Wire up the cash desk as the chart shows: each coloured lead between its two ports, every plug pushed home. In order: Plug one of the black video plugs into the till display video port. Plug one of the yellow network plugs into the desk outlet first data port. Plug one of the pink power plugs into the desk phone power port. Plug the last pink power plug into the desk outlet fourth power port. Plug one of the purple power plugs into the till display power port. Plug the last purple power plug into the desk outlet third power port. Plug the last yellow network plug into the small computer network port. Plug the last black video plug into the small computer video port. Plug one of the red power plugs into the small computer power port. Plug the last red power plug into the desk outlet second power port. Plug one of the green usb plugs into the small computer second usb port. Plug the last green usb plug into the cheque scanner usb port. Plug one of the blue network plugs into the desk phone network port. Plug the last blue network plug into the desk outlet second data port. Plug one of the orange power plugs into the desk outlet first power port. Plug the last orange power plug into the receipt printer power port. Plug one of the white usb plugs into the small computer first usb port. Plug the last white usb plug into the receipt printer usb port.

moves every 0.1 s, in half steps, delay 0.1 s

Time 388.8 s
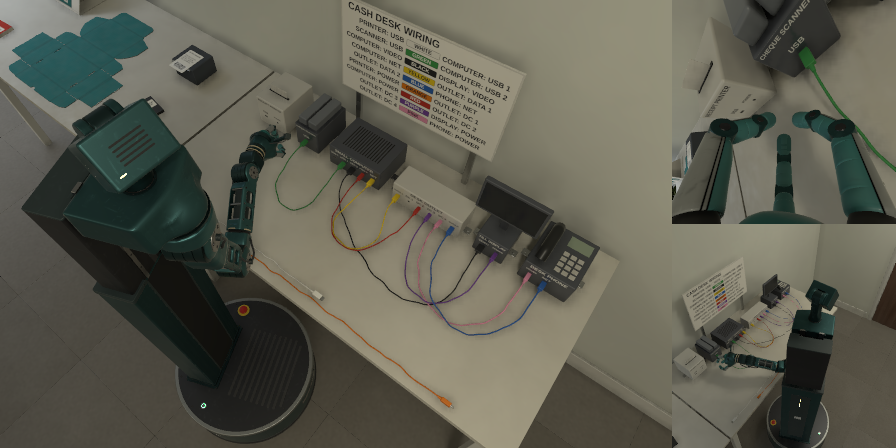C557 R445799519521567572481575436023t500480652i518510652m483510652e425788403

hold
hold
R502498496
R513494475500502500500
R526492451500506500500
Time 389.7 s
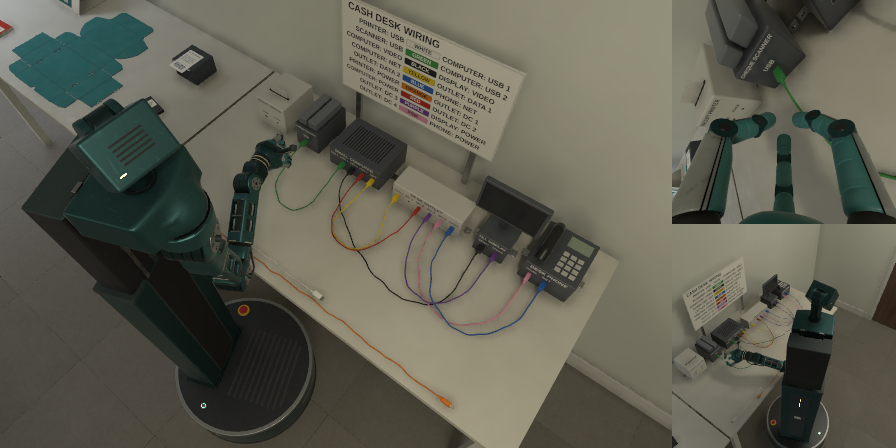C557 R451797508526567570477575438023t500480652i518510652m483510652e425791392

R552502408500530500500
R552500408498530500500
R552500406498530500500
R552500406500530498500
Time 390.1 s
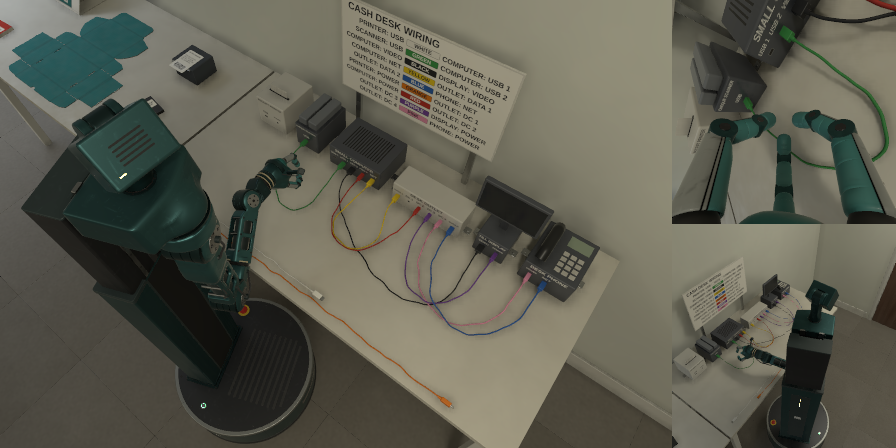C557 R464797485541567562462574445023t500480652i518510652m483510652e423793378

R552500406500530498500
R552500408500530500500
R552502408498530500500
R552502408498530500500
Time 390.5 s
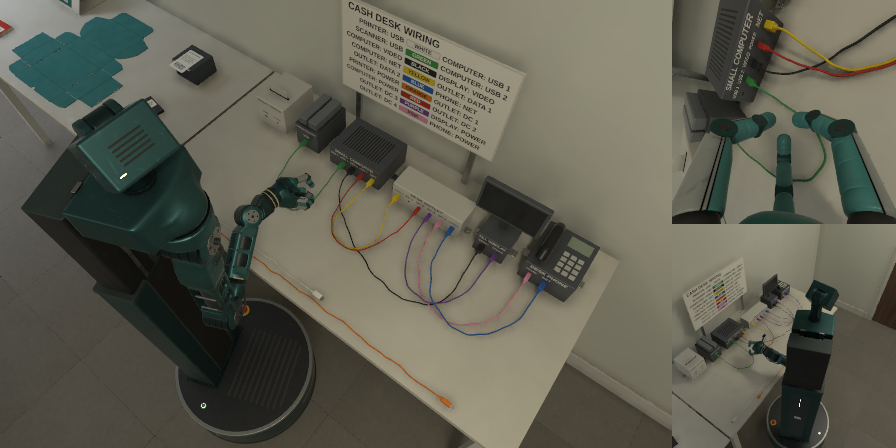C557 R475797465553567552452575454023t500480652i518510652m483510652e420793366

R552500408498530500500
R552500408500530498500
R552500406500530498500
R552500406500530500500
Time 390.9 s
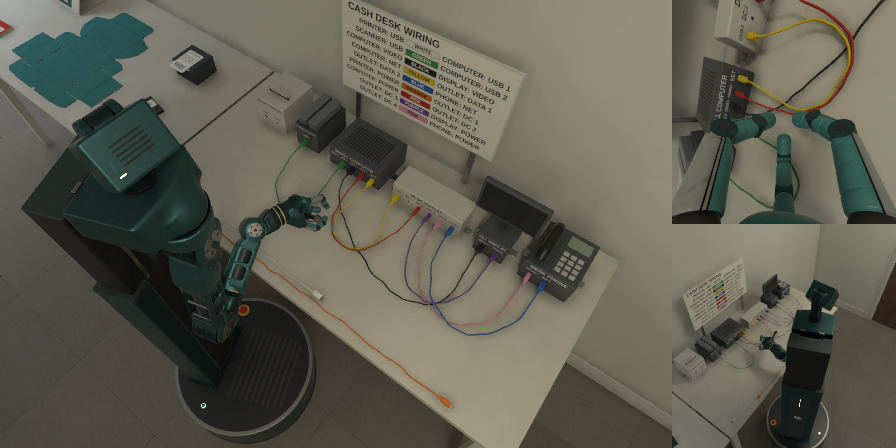C557 R487797445563567540443574465023t500480652i518510652m483510652e415791358

R552500408498530500500
R552500410498528500500
R552500410498528498500
R552500408500530498500
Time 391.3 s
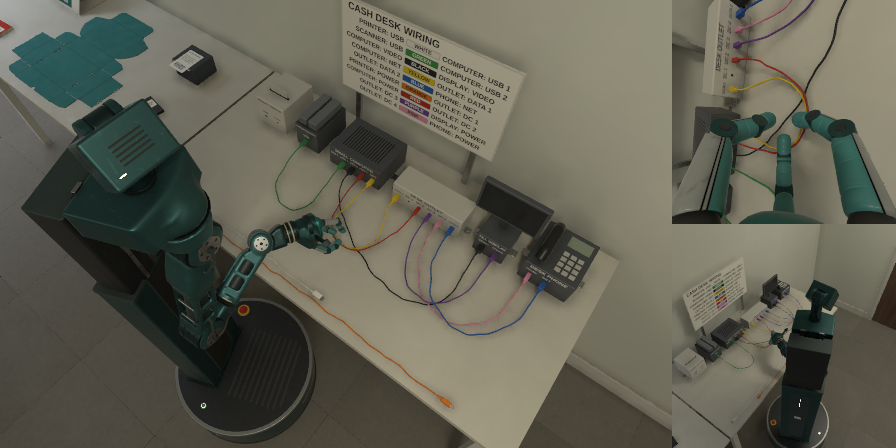C557 R498797425569567526437574477023t500480652i518510652m483510652e408790356

R552500408500530500500
R554498408498530500500
R554498408498530500500
R554500408498530500500
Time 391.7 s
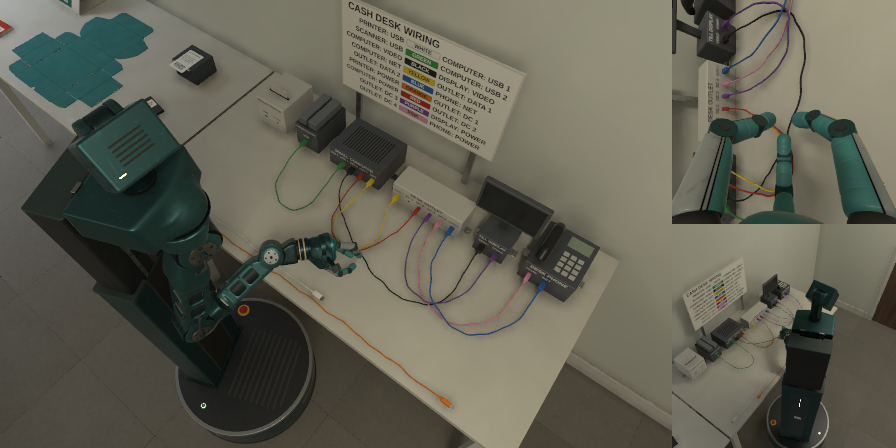C557 R509797405573567511434574491023t500480652i518510652m483510652e403790361

R554500406498530500500
R554500406498530500500
R554498408500530498500
R554500408500530498500
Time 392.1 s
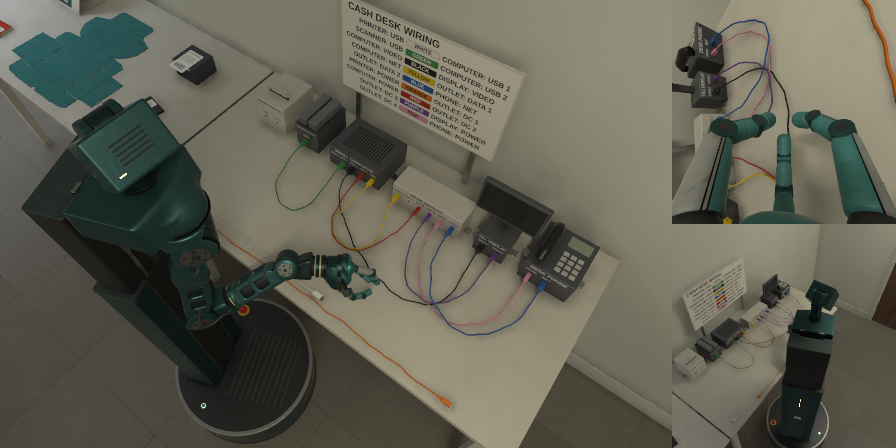C557 R519797388574567497433574503023t500480652i518510652m483510652e406791369

R554500408498528500500
R554498408498528500500
R554498408498530500500
R556500408500530500500
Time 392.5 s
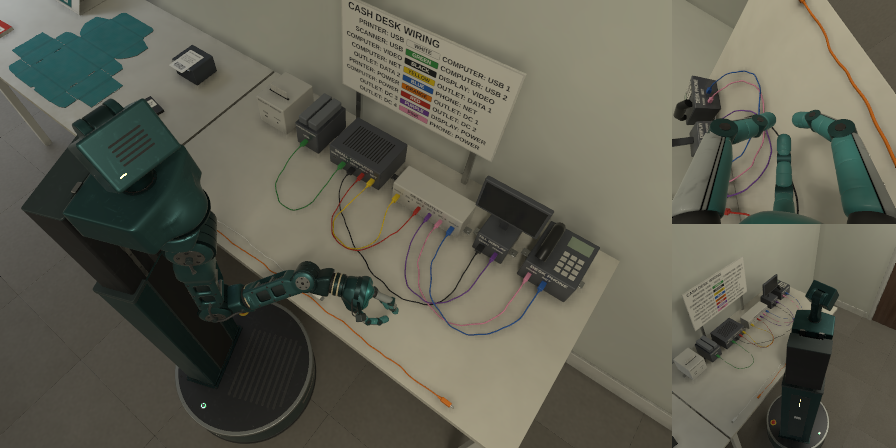C557 R530798368572567482435574517023t500480652i518510652m483510652e417793374

R556500408500530500500
R554500408500530500500
R554498408498530500500
R554500412498528500500
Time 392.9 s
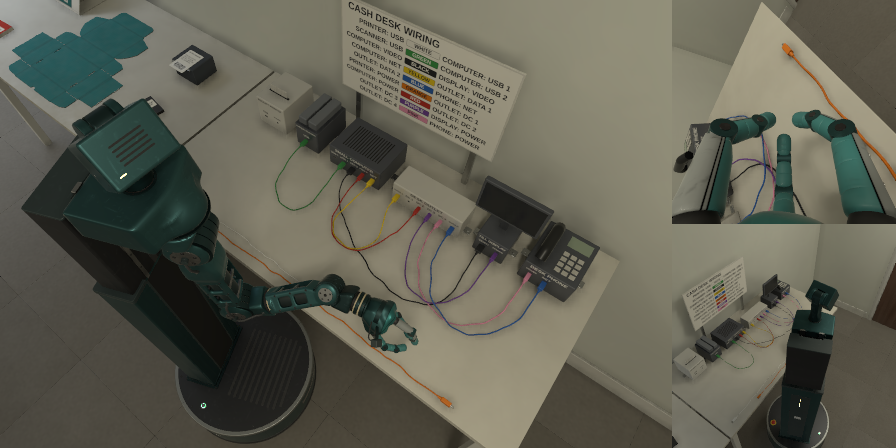C557 R543798345565567465441574532023t500480652i518510652m483510652e432793374

R545504429498522500500
R533508450500518500500
R517506474
R507502489500504500500
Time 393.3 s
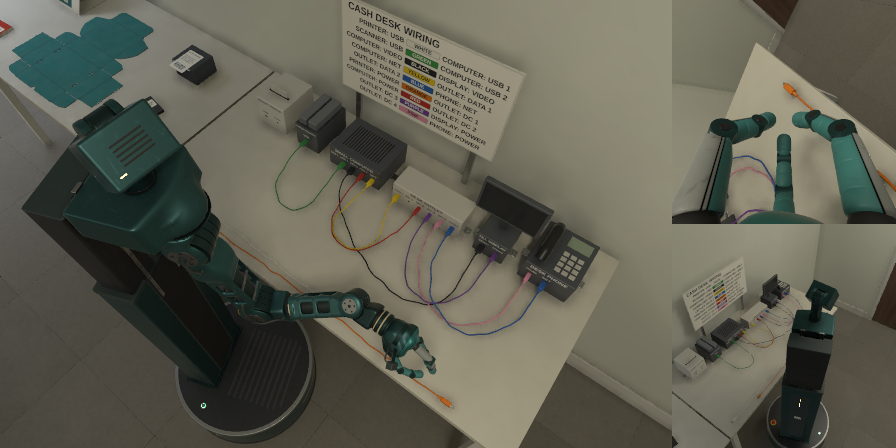C557 R551798330559567455447574541023t500480652i518510652m483510652e446790372

hold
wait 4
R500500502
hold
hold
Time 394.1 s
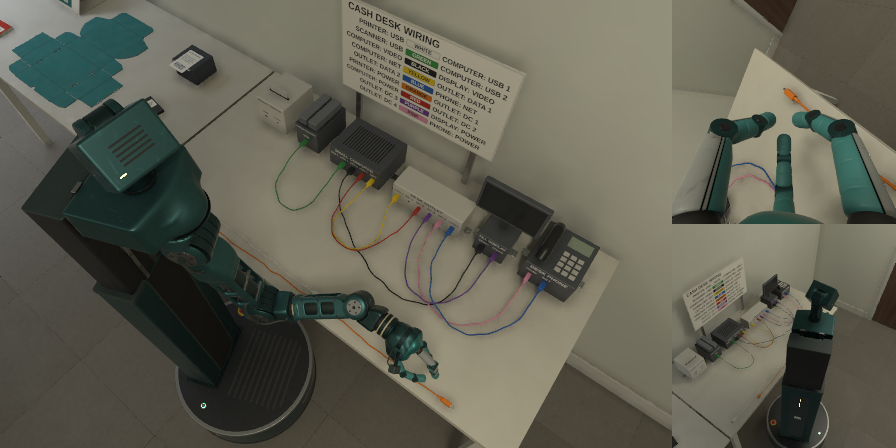C557 R553799328558567453448574543023t500480652i518510652m483510652e447790371

hold
R517514480
R533526460
R546540443500498500500
R548548442500496500500
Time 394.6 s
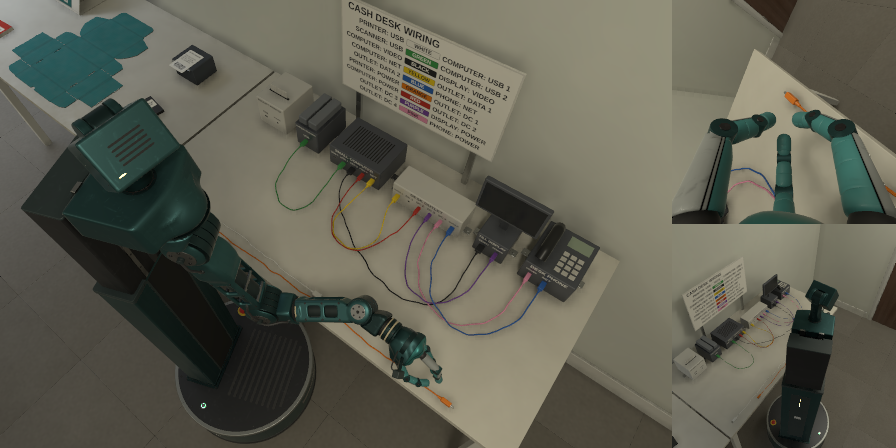C557 R556802324558567453448574542023t500480652i518510652m483510652e450788370

R536552456
R519550478
R507538493
R502520498
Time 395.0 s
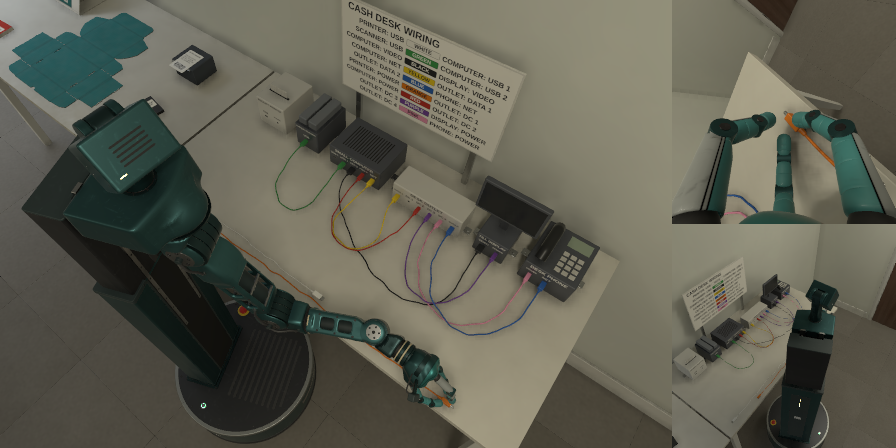C557 R564812315558567454447574542023t500480652i518510652m483510652e457785366

R500510500
R500506500t500502500i498499500m502499500
R500508500t500505500i496498500m504498500
R500508500m504498500
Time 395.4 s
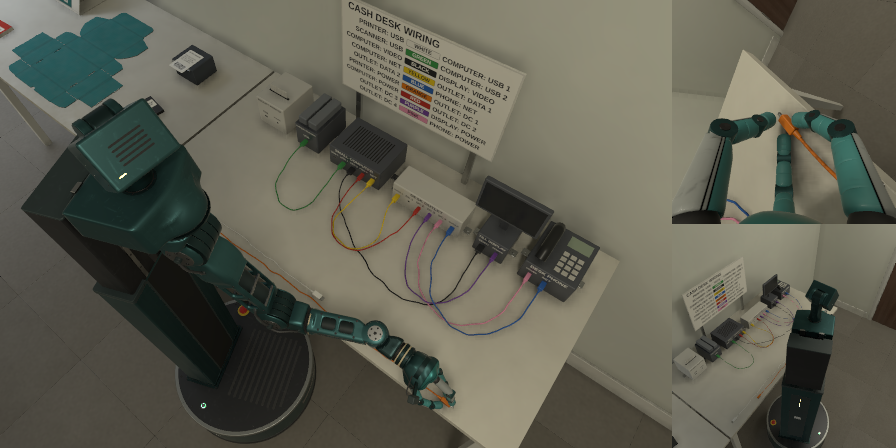C557 R564815315559567454448574542022t500480652i517510652m483510652e457785365

R500508500t500505500i497498500m504498500
R500508500t500505500i501501500m501499500
Rt500501500i499500500
R500510500t500504498i493496497m507496497
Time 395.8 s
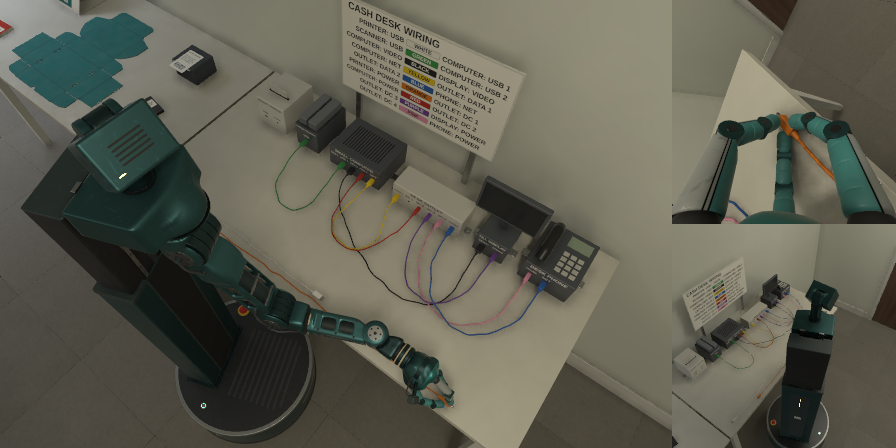C557 R564815315559567454448574541012t500487652i513508652m487507652e457785365

Rt500510494i485491492m515491491
Rt500511493i483490490m517490489
Rt500512492i478488485m522487484
Ri478487484m523487484
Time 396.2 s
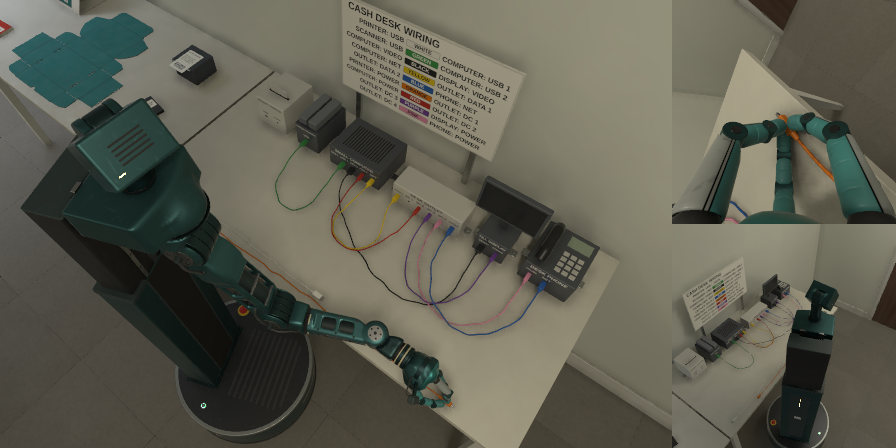C557 R564816315559567454448575541004t500496647i512507651m489507651e458785365

Rt500504498m523487484
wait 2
R500500500
R500490500i477488484
R500476500m524487483
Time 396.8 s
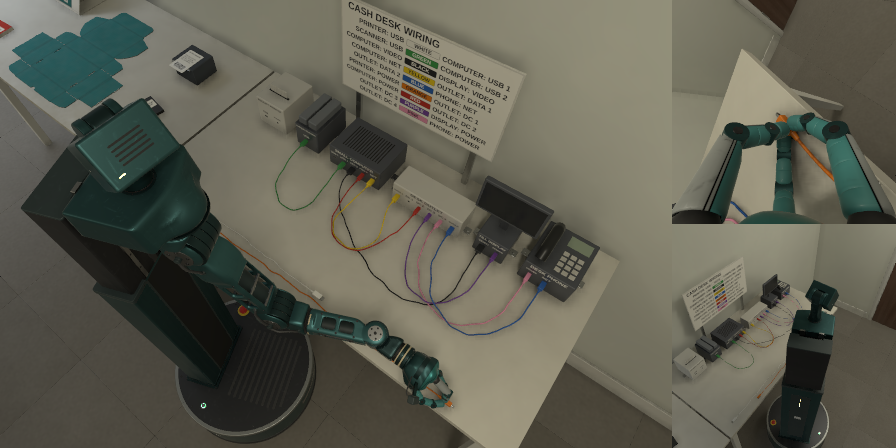C557 R564816315559567454448574542001t500499645i511507651m489506651e457785365

R500460500i477488484m524487483
R498442502499498496500i477488484m524487483
R497432510497496492500i477488483m524488483
R491442539494488485500i477488484m524488483
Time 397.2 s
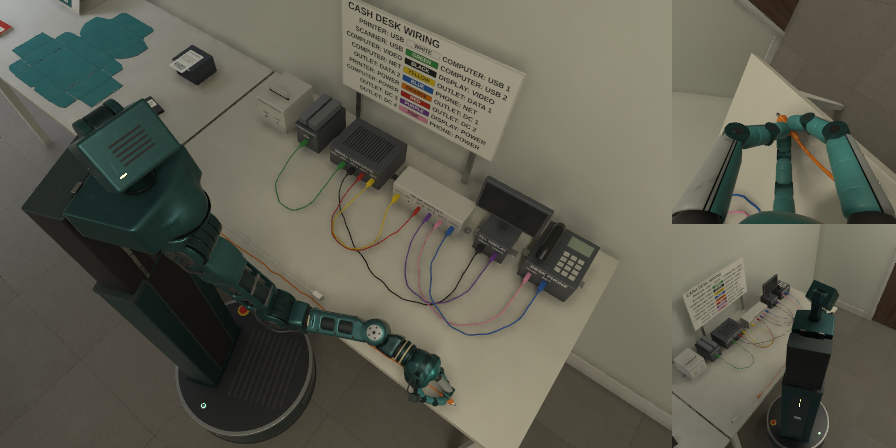C557 R564808315559566454448575541001t500499646i511506651m489506651e457785366

R485456571491480479500t500503499i476488484m524488483
R478476594491472479500i476488484m524488483
R476490606492468483500i476488484m524488483
R476500608494466487500i476488483m524488483
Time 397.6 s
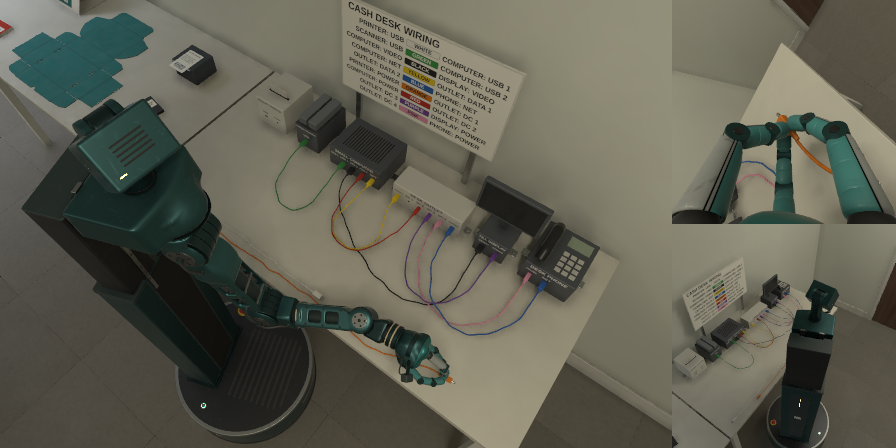C557 R562798325571557458453582532001t500499646i511506651m489506651e447789370

R478502606495466489500t500502498i476488483m525488483
R478502606497464492500i476488483m525488483
R478500608497464494500i476489483m525488483
R478500606497464496500t500502499i476489483m525489483
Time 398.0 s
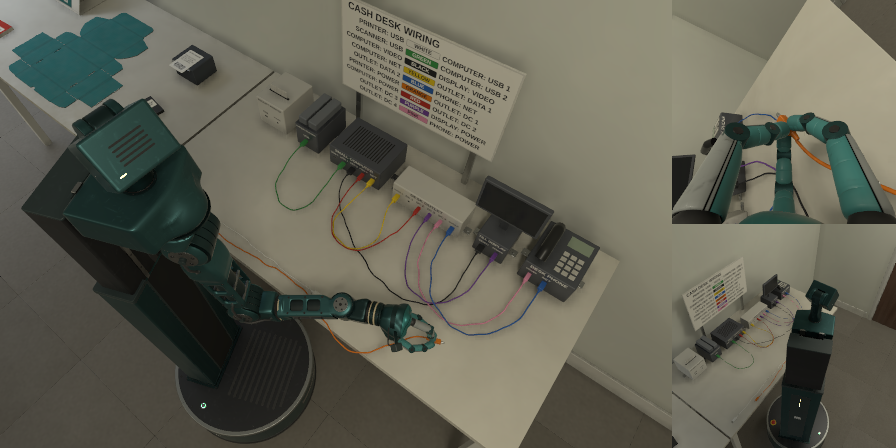C557 R557797351585548478455588516001t500499646i511506651m489506651e435792373

R478500606496462498500i476489483m525489483
R478502606496462498500i476489483m525489482
R478500606498462498500i475489483m525489482
R479500604498460500500i475489483m525489482
